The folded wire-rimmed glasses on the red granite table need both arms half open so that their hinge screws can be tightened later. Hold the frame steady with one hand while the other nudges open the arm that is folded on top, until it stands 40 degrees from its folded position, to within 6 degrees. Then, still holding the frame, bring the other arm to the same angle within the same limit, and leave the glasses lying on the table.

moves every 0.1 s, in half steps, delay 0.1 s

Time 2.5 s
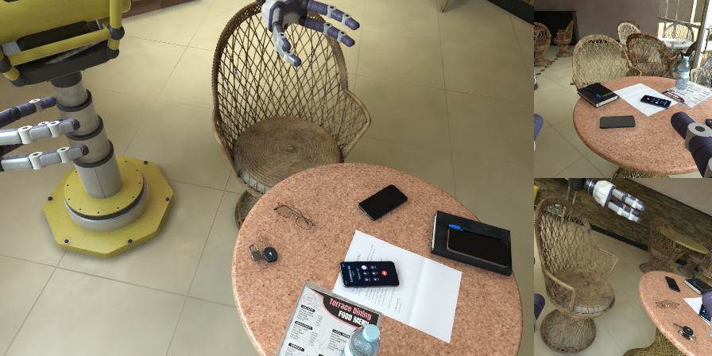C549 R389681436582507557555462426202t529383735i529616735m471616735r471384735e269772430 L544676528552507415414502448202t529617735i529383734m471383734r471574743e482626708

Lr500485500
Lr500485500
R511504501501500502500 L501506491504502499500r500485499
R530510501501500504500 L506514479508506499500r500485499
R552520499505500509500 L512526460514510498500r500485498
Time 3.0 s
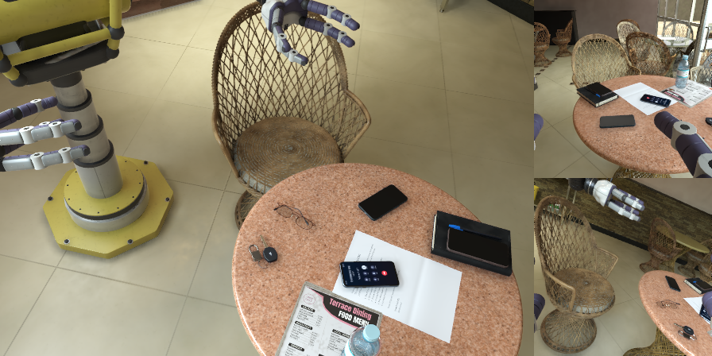C549 R392682436581508557556463426202t529383735i529616735m471616735r471384735e270771430 L544678526550509414414503450202t529617735i529383734m471383734r471551743e484626706

R571526500506498511500 L517534444520514498500r500485498e544488454
R580530499506500513500 L517538437522514497500r500485497e548486446
R578530500506500513500 L516536440522514497500r500486497
R571528500506502511500 L512534446520514498500r500486496
R567524499506502511500 L513530449520514498500r500486496
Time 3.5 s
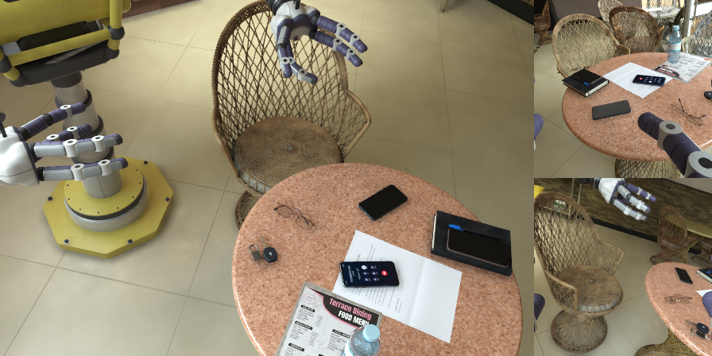C549 R411689436579513560561473426202t529383735i529616735m471616735r471384735e281768428 L548687511541523412409514461202t529617735i529383735m471383735r471529738e494620692

R567526499506502511500 L515532449520514498500r500486496
R567526499504502511500e540490501 L515532449520514498500r500486495
R565526500504502511500 L513532449518514498500r500487495
R570526502504502511500 L513532445520514498500r500487494
R573530499506504511500 L515536442520514498500r500487494
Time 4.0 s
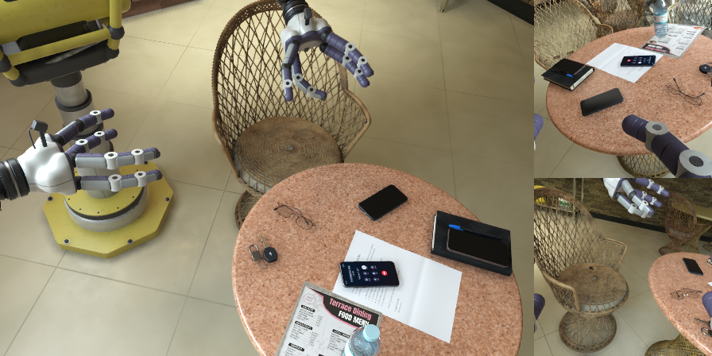C549 R428696437576517562564483425202t529383735i529616735m471616735r471384735e292764427 L552696498531538413405521476202t529617735i529383735m471383735r471508731e501610673

R575528498506504511500 L516534440522514495500r500487494
R580530499506502513500 L517536437522514497500r500488493
R586532499505502515500e557476500 L518538433524516496500r500488493
R594536498507502515500 L518544427526518496500r500490493
R599536501507502515500 L520548422528518495500r500492494e518478370
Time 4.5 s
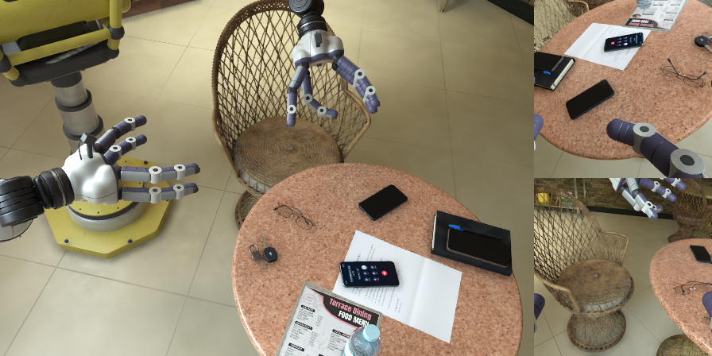C549 R450704437573522564567495426202t529383735i529616735m471616735r471384735e306758427 L555707482520555419404528494202t529617735i529383735m471383735r471489721e507600645

R603540500506504517500 L521548417528518495500r500495495e520492369
R609540500506504517500 L524552412532520494500r500496495e526508367
R611542497506504517500 L521554411532520494500r500497496e530526374
R607542498506504517500 L522552415530518494500r500497496
R599536499506506517500 L520546422525516494500r500497496e524542387
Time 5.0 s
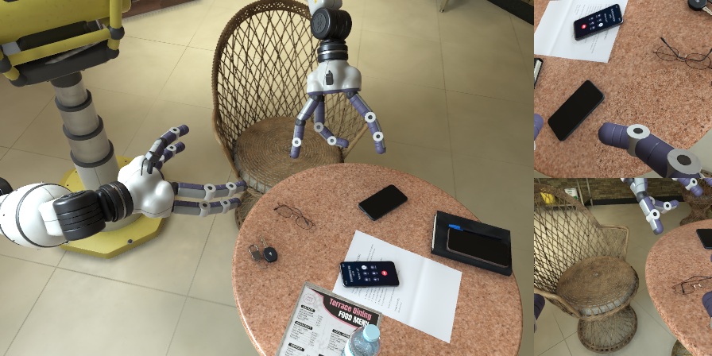C549 R477714437568527568568511428202t529383735i529616735m471616735r471384735e327745428 L560721461509575434406529520202t529617734i529383735m471383735r471483714e514604613

R582532498504506513500 L517540431520514496500r500497496e522546413
R559522500501506510500 L511526452513510496500r500498496e518542441
R542514501500506506500 L510516467509506495500r500498496e513532462
R523508499 L507510483r500498496
R508504499 Lr500498496
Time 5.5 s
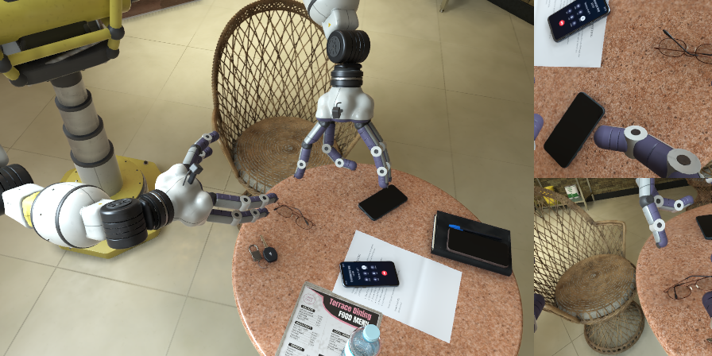C549 R491720437566530569567519428202t529383735i529616735m471616735r471384735e338736430 L563729449506583445409527532202t529617734i529383735m471383735r471479707e518614597

R499500498498504501500 Lr500498496
Lr500498496
Lr500498496
Lr500498496
Ri500501498 Lr500498496
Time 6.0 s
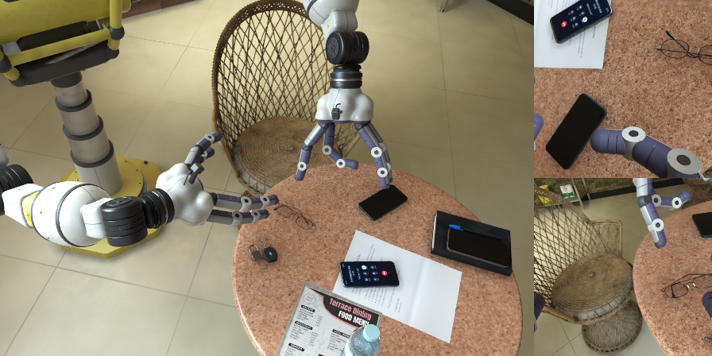C549 R491720437567531568565519427202t529383735i529616735m471616735r471384735e337737430 L563729449506582444409528531202t529617734i529383735m471383735r471476701e518614598

Ri500487504 L500500500r500499496
Ri500485505 Lr500499496
Ri500485504 Lr500499496
Ri500485504 Lr500499496
Ri500485503 Lr500499496
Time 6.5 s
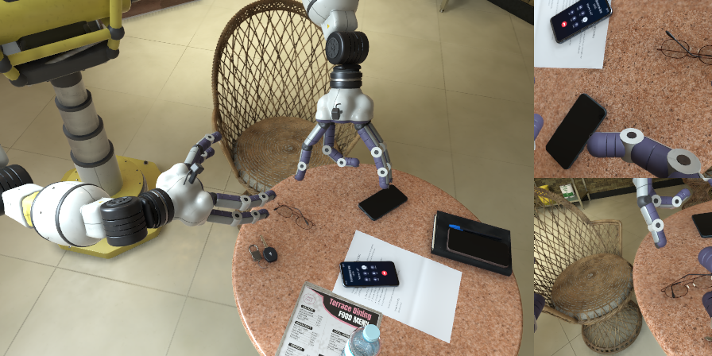C549 R491720437567531568565519427190t529383735i529599739m471616735r471384735e337737430 L563729449506582444409528531202t529617734i529383735m471383735r471474695e518614598

Ri500485503 Lr500499496
Ri500485502
Ri500485502
Ri500485501
Ri500485501
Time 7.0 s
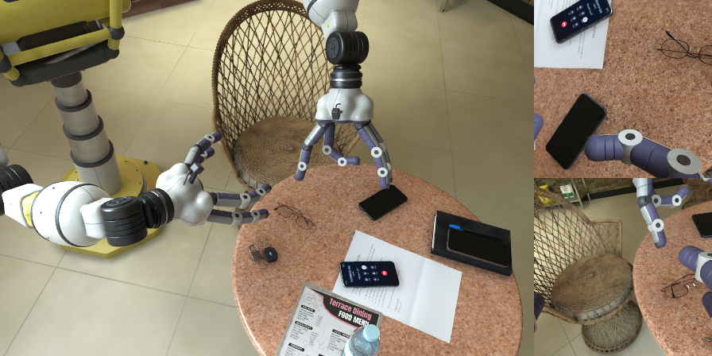C549 R491720437567531568565519427167t529383735i529576743m471616735r471384735e337737430 L563729449506582444409528531202t529617734i529383735m471383735r471473691e518614598

Ri500485500
Ri500485500
R503502503i500485500 L502502499
R515512512i500485499 L504510494
R527526525i500485499 L511522490e515528493
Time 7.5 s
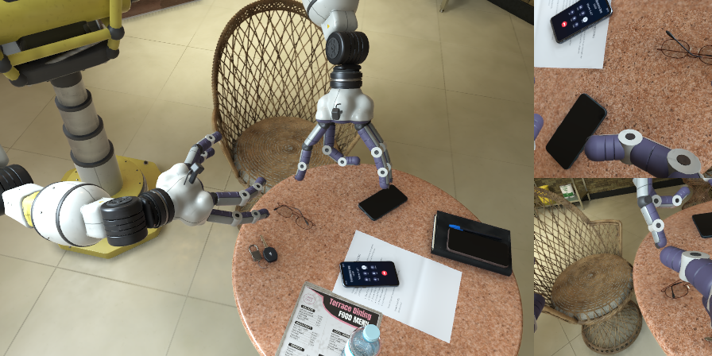C549 R492721438567531568566519427144t529383735i529553743m471616735r471384735e337737431 L564729449507582444409528531202t529617734i529383735m471383735r471473691e518614597

R538540538i500485498 L516532484e520542491
R544546542i500485498 L520536483500500500500
R542546543i500485497 L515536482
R538544538i500486497 L513536481
R532542532i500486496 L509534482
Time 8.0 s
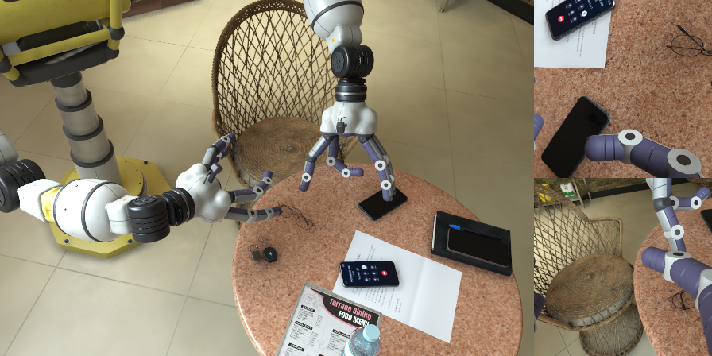C549 R502732448566531568566519427121t529383735i529530739m471616735r471384735e343739437 L568738445506583445409527532202t529617734i529383735m471383735r471473691e522623592

R526538527i500486496 L505530484
R520534521i500486496e508516525 L500528487499500498500
R516528518i500486495e507512521 L498524486
R511522513500502500500i500487495 L496518489
R507516508i500487494 L497512491
